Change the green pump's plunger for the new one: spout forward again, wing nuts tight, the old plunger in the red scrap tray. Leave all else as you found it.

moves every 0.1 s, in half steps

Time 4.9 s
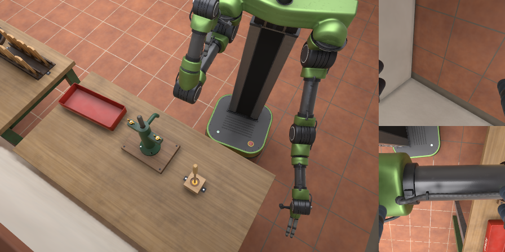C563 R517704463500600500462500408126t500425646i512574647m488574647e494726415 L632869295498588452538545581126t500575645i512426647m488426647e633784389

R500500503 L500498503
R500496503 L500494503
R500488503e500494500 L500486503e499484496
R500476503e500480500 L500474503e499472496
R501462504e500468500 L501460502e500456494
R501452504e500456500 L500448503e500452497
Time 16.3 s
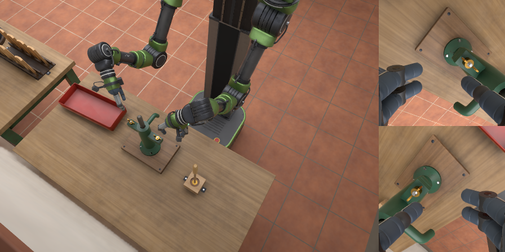C563 R420746409512598482471521593044t500469645i512530646m488530646e451752485 L476746373479598504402479496045t500531645i512470646m488470646e547752423

R540548482532500522500 L446546535493500461500
R535544486530500519500 L455544530496500467500
R528542489523500517500 L465542524495500475500
R519542494513500510500 L480542517497500484500
R510542497507500505500 L491542511
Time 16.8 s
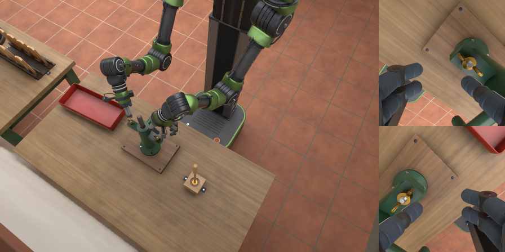C563 R426756406501600500470501595044t500469645i512530646m488530646e457752481 L468756378500600500400500496045t500531645i512470646m488470646e538749426

R496530498 L491530502
R485516495 L487516498
R479504491 L482504494
R478500487 L482500491
R479498484 L482498489
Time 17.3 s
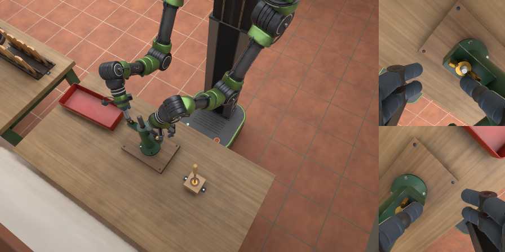C563 R423759404501600500469500595044t500470645i512530646m488530646e457752481 L465759378500600500400500496043t500530645i512470646m488470646e538749426

R483498480 L484498485t500502500
R488498476t500498501 L487498482t500503500
R496500474t500497501 L493498480
R508498469t500496501 L499498474
R521498466 L507498468
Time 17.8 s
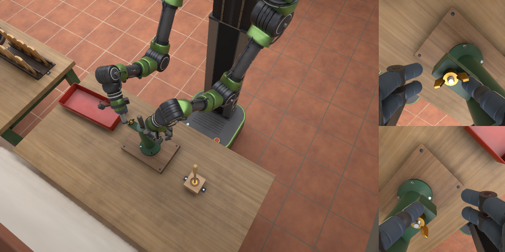C563 R421759399501600500470500595043t500470645i512530646m488530646e455750477 L462759373500600500400500496046t500532645i512470646m488470646e536747424

R535498473 L518498466
R545498485t500496500 L529498470
R548498507 L540500482
R545496525 L544498496t500498500
R531496542 L543498511t500497500
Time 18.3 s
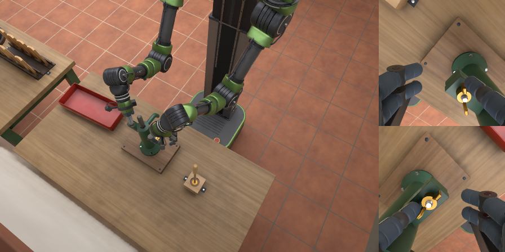C563 R429759398500600500470500595048t500466646i512530646m488530646e459751477 L468759368500600500400500496048t500535646i512470646m488470646e538747422

R513496549 L539498522t500496500
R491498547t500502500 L527498532
R474498541 L517498538t500495500
R460498524t500505500 L501498541
R451498507t500506500 L487498540
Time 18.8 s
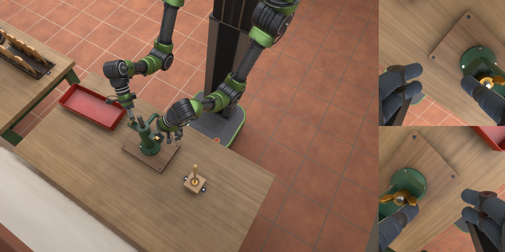C563 R427758406501600500469500595048t500466646i512530646m488530646e459753482 L473759375500600500400500496044t500530646i512470646m488470646e542751426

R451498486t500506499 L473500533t500498500
R460500468 L463500524
R479500457t500501500 L458500509t500501500
R499500453 L461500497t500503500
R523498459t500497501 L467500483t500505500
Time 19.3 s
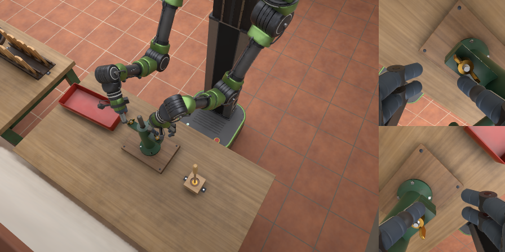C563 R420758399501600500470500595041t500472645i512530646m488530646e455750477 L465759378500600500400500496041t500527645i512470646m488470646e538750427

R538498470 L477498473t500506500
R542498485t500496500 L488498468t500506500
R537498500t500495500 L498498470
R525498505 Lt500503501
hold
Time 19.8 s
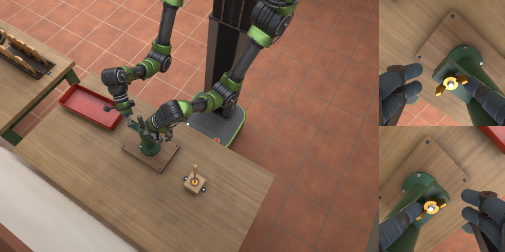C563 R427758397500600500470500595046t500467645i512530646m488530646e458750476 L462759372500600500400500496048t500534646i512470646m488470646e535747423

Rt500498501
L503498500t500498500
hold
R505498503t500501500 L504498499t500497499
R515500511t500502500 L511498491t500497499
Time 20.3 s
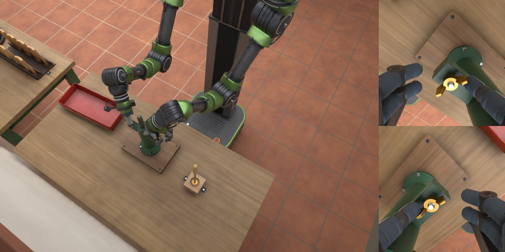C563 R427758397500600500470500595048t500466646i512530646m488530646e458750476 L462759372500600500400500496048t500534646i512470646m488470646e535747423

R524500522 L520498480t500496499
R524500535t500503499 L533498477t500496500
R515498545 L545496482t500496500
R495498546t500503499 L550498500
R475498542t500504499 L548498517
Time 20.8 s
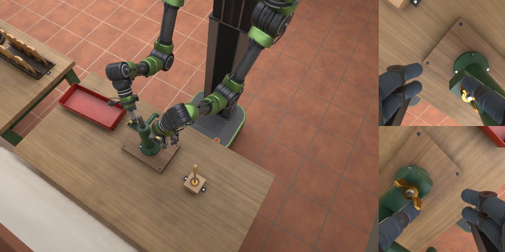C563 R430759404500600500470500595047t500466646i512530646m488530646e460753481 L470758369500600500400500496046t500533646i512470646m488470646e539748422

R458498525 L534498537t500496499
R451498507t500504500 L517498548
R456498485t500504500 L493498551
R464498467 L475498545
R485498455 L458500528
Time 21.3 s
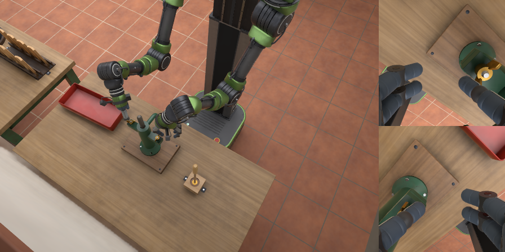C563 R421758403501600500470500595041t500472645i512530646m488530646e456751480 L471758378500600500400500496041t500528645i512470646m488470646e541751427

R505498451t500498500 L451500507t500502501
R527498458 L456500485
R543500474t500495501 L467498468t500505501
R551498496t500494501 L486498456t500506501
R551498517t500494501 L507498449t500506501
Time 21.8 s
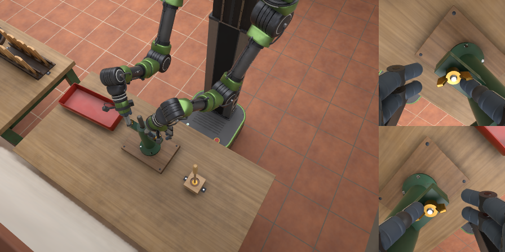C563 R427758397500600500470500595044t500469645i512530646m488530646e457750476 L463758373500600501400500496045t500531645i512470646m488470646e536747424

R541498536 L529498457
R523498549 L545496470
R499498551 L553496494
R478498545t500502500 L550498515t500498500
R461498528t500504500 L537498534t500496499
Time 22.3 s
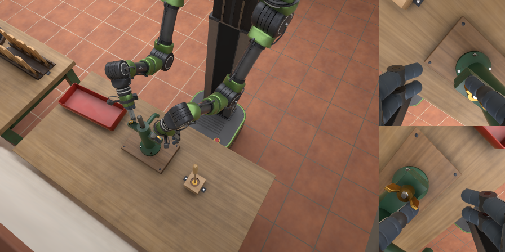C563 R428758405500600500470500595050t500464646i512530646m488530646e460753482 L472758370500600500400500496049t500536646i512470646m488470646e540748422

R452498509 L519500547t500495499
R453498488t500506499 L498498549t500495499
R460498468 L476500546t500496499
R479498457 L461498531t500498500
R501498452 L451500513
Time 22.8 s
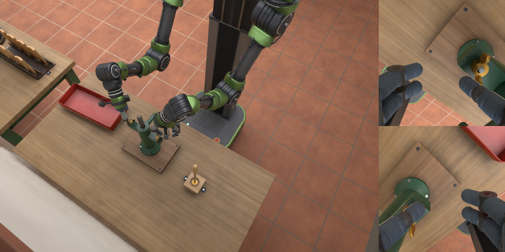C563 R421758401501600500470500595041t500472645i512530646m488530646e455750479 L469758378500600500400500496041t500528645i512470646m488470646e540751427

R525500458 L454498489
R541500471t500496501 L464498470t500504501
R550498491t500495501 L484498456t500505501
R552498511t500495501 L502498451t500505501
R544498533 L525498455t500504501
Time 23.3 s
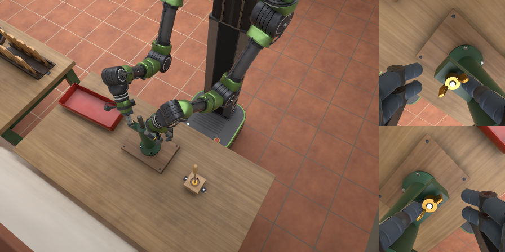C563 R428758398500600500470500595046t500467646i512530646m488530646e458750476 L463758372500600501400500496046t500533646i512470646m488470646e536747423

R527498548t500498500 L544496468
R504498551 L552498490
R482498547t500502500 L552498511
R463498531 L540498532t500497499
R451498513t500505499 L523498546t500496499
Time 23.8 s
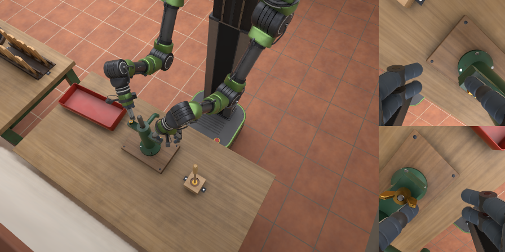C563 R427758406501600500470500595049t500464646i512530646m488530646e459753482 L473758371500600500400500496048t500535646i512470646m488470646e540749423

R453498491t500506499 L500498550t500495499
R457498471 L481500548t500496499
R476500457 L462500532t500497499
R499500453t500500501 L453500516
R523498459t500499500 L454498492500500500500t500501500
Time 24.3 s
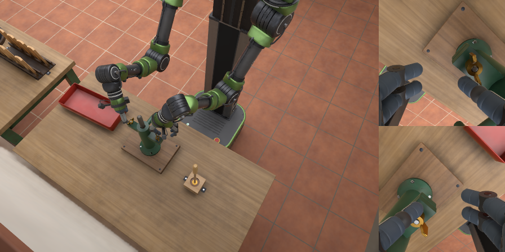C563 R421758399501600500470500595044t500469646i512530646m488530646e455750477 L467758378500600500400500496040t500527644i512470646m488470646e539750427

R539498472t500499500 L461498476t500504501
R548498491 L479498460t500505501
R549498508 L497498453t500504501
R538498523 L514498461
R525498526 L520498475t500501500
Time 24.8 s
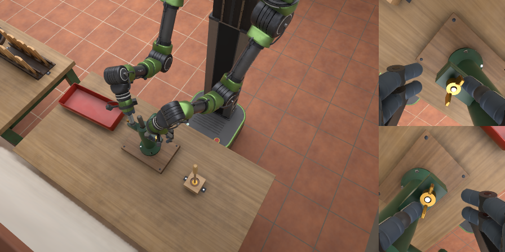C563 R430758399500600500470500595045t500469645i512530646m488530646e459751477 L464758370500600500400500496046t500532645i512470646m488470646e536746422

R506500510501500502500 L510500497500500497500
R497504490505500503500 L492504512500500494500t500499500
R487506472508500503500 L477506522499500493500
R486506468510500502500 L473508523499500493500
R489502478 L480504517500500494500
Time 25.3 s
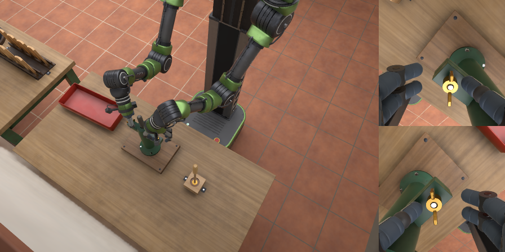C563 R428759395499600505470495595045t500469645i512530646m488530646e458749475 L462759372504600500400504496045t500531645i512470646m488470646e534746422

R497500490 L491500511
hold
hold
hold
Rt500504500i500496500m500496500 L498498501t500496500i500504500m500504500
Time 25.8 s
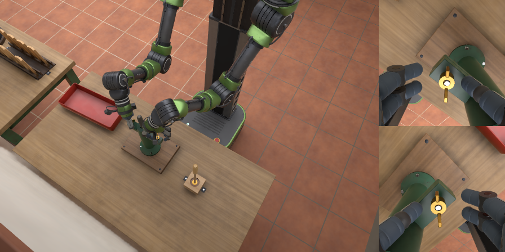C563 R428759395499600505470495595045t500469645i512530646m488530646e458748473 L461759373505600501400505496045t500531645i512470646m488470646e533745423

R502500499t500505500i500495500m500495500 L496500501t500495500i500505500m500505500
R502500496 Lt500495500
R503500495t500505500i500495500m500495500 L496500501t500495500i500505500m500505500
R503498495t500505500i500496500m500496500 L497498503t500495500i500505500m500505500
R505498496498500501500t500505500i500496500m500496500 L494498502t500495500
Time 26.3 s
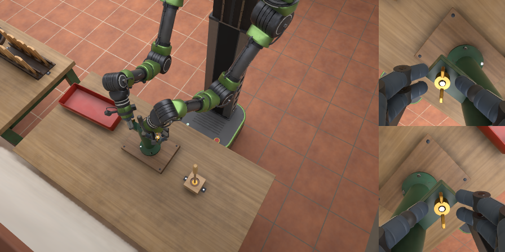C563 R428759393499600505470495595030t500476645i512523646m488523646e458748473 L460759373505600501400505496029t500523645i512477646m488477646e532745422

R505498496t500505500i500496500m500496500 L494498502497500500500t500495500i500505500m500505500
R505500496t500505500i500496500m500496500 Lt500495500i500504500m500504500
Rt500505500i500496500m500496500 L498500501t500495500i500504500m500504500
R502498499t500505500i500496500m500496500 Lt500495500i500505500m500505500
Rt500505500i500496500m500496500 L501500502t500495500
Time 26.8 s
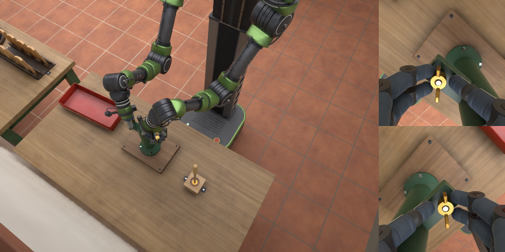C563 R428759393498600505470495595017t500484645i512518646m488518646e458748472 L459759373505600499400505496016t500516645i512483646m488483646e531744423

Rt500505500i500496500m500496500 Lt500495500i500505500m500505500
Rt500505500i500496500m500496500 Lt500495500i500505500m500505500
Rt500505500i500496500m500496500 Lt500501500i500505500m500500501
Rt500499500i500496500m500501500 Lt500497499i500502499m500502499
Rt500503498i500498499m500497499 Lt500491496i500505497m500507497
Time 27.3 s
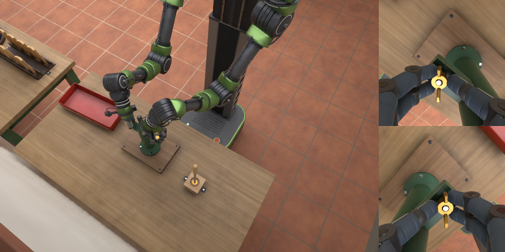C563 R428759393498600505470495595011t500487646i512514647m488516647e458748472 L459759373505600499400505496010t500514646i512487647m488486647e531744423

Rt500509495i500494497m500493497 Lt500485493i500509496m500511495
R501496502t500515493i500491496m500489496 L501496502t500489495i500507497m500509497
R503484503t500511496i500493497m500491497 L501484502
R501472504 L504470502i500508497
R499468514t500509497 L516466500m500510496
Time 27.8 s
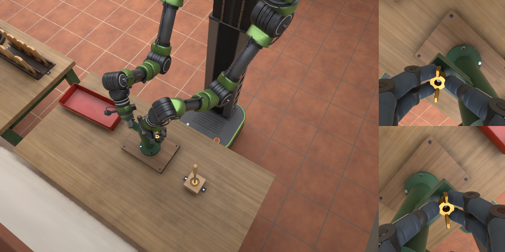C563 R428757393498600504470495595008t500489645i512513646m488515646e458747472 L459757373505600499400505496008t500511644i512487646m488486647e531744422

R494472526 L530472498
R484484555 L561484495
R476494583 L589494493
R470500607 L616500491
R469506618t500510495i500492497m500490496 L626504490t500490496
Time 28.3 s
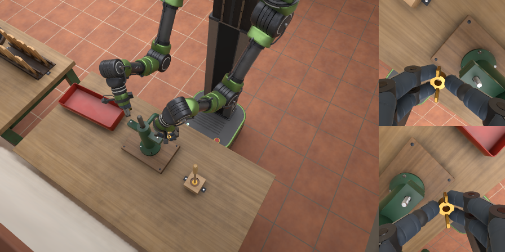C563 R424754408498600504470496595008t500489645i512513646m488515646e457750478 L475754371505600499400505496008t500511644i512487646m488486646e538747422

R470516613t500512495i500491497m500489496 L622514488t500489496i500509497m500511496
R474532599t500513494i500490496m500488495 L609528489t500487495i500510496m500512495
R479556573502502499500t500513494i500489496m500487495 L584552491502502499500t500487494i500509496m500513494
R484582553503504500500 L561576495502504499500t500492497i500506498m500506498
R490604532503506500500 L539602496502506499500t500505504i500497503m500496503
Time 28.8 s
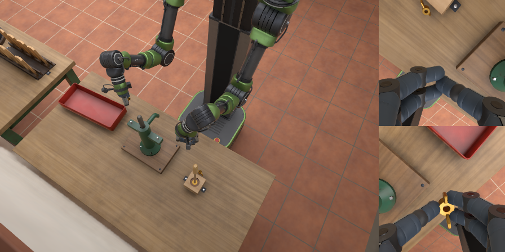C563 R419765425499600505471495596007t500490644i512513646m488514646e460757492 L494764369505600500400505497000t500502641i512494644m488494643e551754427

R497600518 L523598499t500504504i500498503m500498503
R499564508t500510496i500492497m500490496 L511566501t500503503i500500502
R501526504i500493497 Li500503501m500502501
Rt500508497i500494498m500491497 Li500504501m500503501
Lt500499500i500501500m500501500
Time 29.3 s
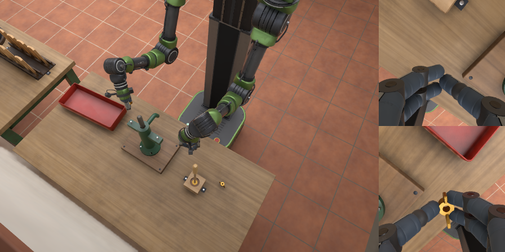C563 R418776427499600505473494596007t500489645i512513646m488514646e465760498 L496775369505600500400505498000t500506645i512494647m488494647e556757432

R501498502 Lt500492497i500505497m500505498
Lt500486493i500510494m500509495
Lt500486493i500511495m500510495
Lt500494497i500505498m500504498
Lt500500501i500501500m500500501
Lt500501500i500501500
R501502502 L501498502498500501500t500501500i500499500m500499500
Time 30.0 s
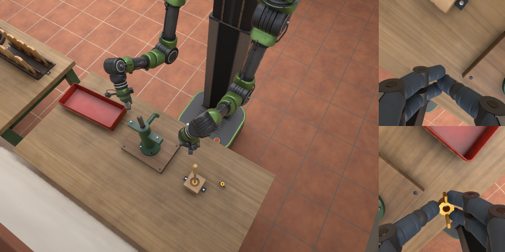C563 R418776427498600505473494596007t500489645i512513646m488514646e465760498 L496775369505600500400505499000t500504645i512495646m488494646e556757432

R501518502 L498492504495500504500t500512502i500489502m500489502
R501542504500502500500 L497484508488500508500t500526503i500474502m500475502
R501574507500504500500 L493474514479500513500t500536501i500463500m500469501
R498598510500506500500 L490464519470500518500t500532499i500469499m500469499
R498616510500506500500 L491458523466500521500t500521498i500480498
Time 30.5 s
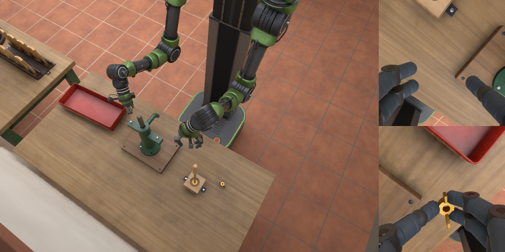C563 R418790428499600506475494597007t500489645i512513646m488514646e468761502 L495770371497599487400497498063t500541646i512460647m488461648e558759436

R498620510498506501500t500510496i500492497m500490496 L490456525464500523500
R499610508498506501500t500512495i500491496m500488495 L487456524464500523500
R499590508t500513494i500489496m500487495 L487456522464500523500
R500562506 L487456522464500523500
R501540504 L488460520466500521500
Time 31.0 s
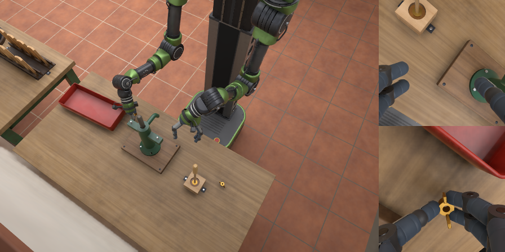C563 R417810429499600506478494597006t500490645i512512646m488514646e472762507 L491761375481590461402480502076t500547645i512454646m488454647e566762448

R501526502t500511496i500492497m500489496 L491468518473500518500
R501518502t500508497i500494498m500491497 L495476512479500513500
L497486508
R501504502t500509496 L498494504495500504500
hold
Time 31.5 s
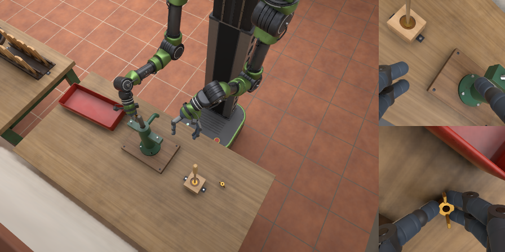C563 R417813429499600505478495597007t500489645i512512646m488514646e472762507 L490757377474583451404473504076t500547645i512454646m488454647e571763455

hold
Ri500493497m500490496 L501498502
R500502500t500504499i500497499m500495499 L498496504497504500500
Rt500499500i500501500m500501500 L494494505493510501500
Rt500498500i500501500m500502500 L487494509490516503500
Rt500496500i500502499m500502499 L479492510485522505500
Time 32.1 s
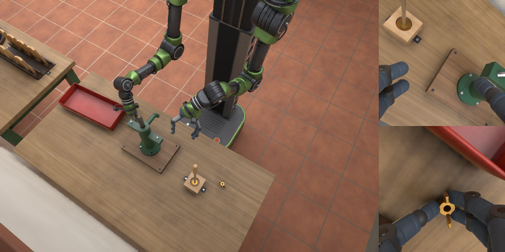C563 R417813429499600505478495597010t500489644i512515647m488517647e472762507 L489756377471582450404472510076t500547645i512454646m488454647e571763455

Rt500495500i500503499m500503499 L475490511483528504500
R501498502t500487501i500509500m500508500 L474488512480530504500
R501482502t500478501i500517500m500515500 L472488513481532506500
R501466502t500477501i500512500m500510500 L472488513481532506500
R502448499498500501500t500487500i500506500m500505500 L472488513481532506500
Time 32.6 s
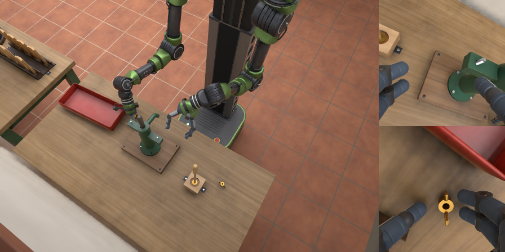C563 R417811429499600505478495597042t500470645i512528646m488529647e472762507 L482754379457573447410472534076t500547645i512454646m488454647e573763456

R502440499497498503500t500499500 L472488513480532504500
R500438494492492506500t500504500 L472488513480532504500
R499442490489484512500 L471488512480532504500
R497440484483478517500 L471488512481532506500
R496438480478472521500 L471488512480532507500
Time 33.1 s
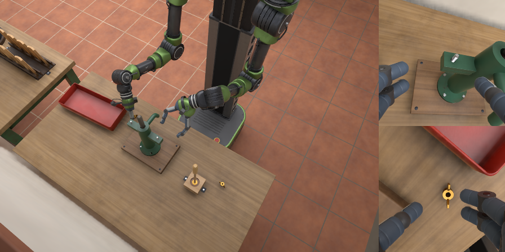C563 R417799427492600499471499596043t500469645i512529646m488529647e472762507 L475751382443564449422477558076t500547645i512454646m488454647e572763455

R495434478475470524500 L471488512480534507500
R495434478474468525500 L471488512481532506500
R495432478474468525500 L471486512480532504500
R495434478474468525500 L471488512480532504500
R492434478474468525500 L471488512480532504500
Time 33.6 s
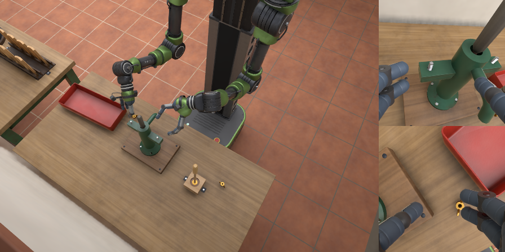C563 R415784422477594477449509585043t500469645i512529646m488529647e474762509 L468749385429554456440484578076t500547645i512454646m488454647e569763452

R492434478474468525500 L472488511481532506500
R492432478474468525500 L472488511481532506500
R493432477474468525500 L472488511481532506500
R493434477474470525500 L472490511483530504500
R492434478474470525500 L472494508484526503500
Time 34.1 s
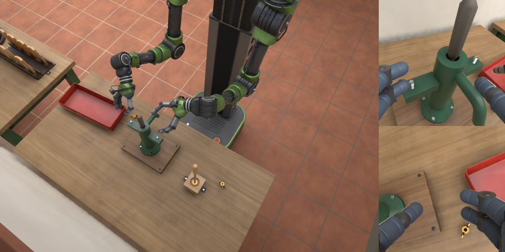C563 R413770416469582453428512568043t500469645i512529646m488529647e473762509 L461746387417545467460494592076t500547645i512454646m488454647e565762447

R492436478474468525500 L469504503487520503500
R492434478474468525500 L463516497491514502500
R492434478474468525500 L461526494
R492434478474468525500 L461532491
R492436478475468524500 L461534488
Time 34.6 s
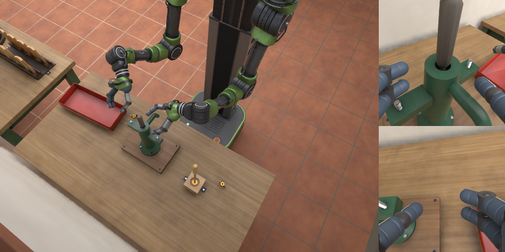C563 R410755410469565431412508547043t500469645i512529646m488529647e470762507 L453750386414542473470500595076t500547645i512454646m488454647e560761443

R493438480475470524500 L462534490
R494448481480476520500 L465530490
R497460487485482516500 L471524491
R499476493 L482514494
R502488499495494504500
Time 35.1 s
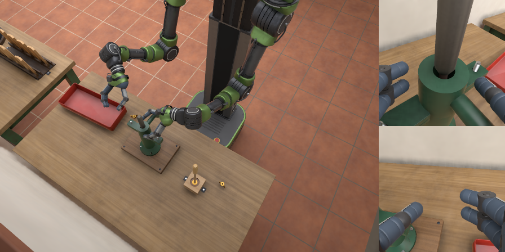C563 R409745406474551418405500531043t500469645i512529646m488529647e465761504 L446756384414542473470500595076t500547645i512454646m488454647e557760441

R501496502498498501500 L501500502
hold
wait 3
R503500500
R502500499
hold
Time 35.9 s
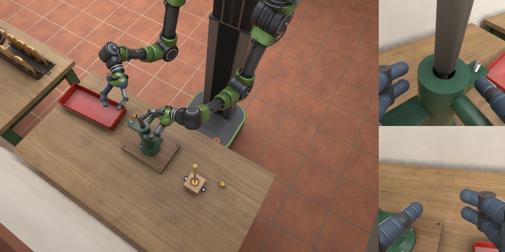C563 R409745406474550417405500530043t500469645i512529646m488529647e465761504 L445756384414542473470500595076t500547645i512454646m488454647e557760441

hold
hold
Lt500496500i500504500m500504500
Lt500495500i500505500
Lt500495500i500505500m500505500
L503500500t500495500i500505500m500505500
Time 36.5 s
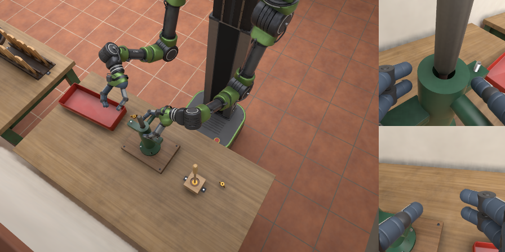C563 R409745406474550417405500530043t500469645i512529646m488529647e465761504 L445756384414542473470500595067t500542645i512458646m488458647e557760441

L503500500497500500500t500495500i500505500m500505500
Lt500495500i500505500m500505500
Lt500495500i500505500m500505500
Lt500495500i500505500m500505500
Lt500499500i500505500m500505500
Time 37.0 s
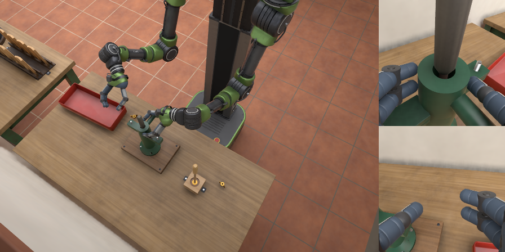C563 R409745406474550417405500530043t500469645i512529646m488529647e465761504 L446757384414542472470501595054t500536646i512465646m488465647e557760441

Lt500501500i500505500m500505500
Li500501500m500501500
Lt500486498i500508499m500509498
Lt500473492i500517496m500518495
Lt500464487i500525493m500526492
Lt500466488
Lt500467488i500526492m500528492
hold
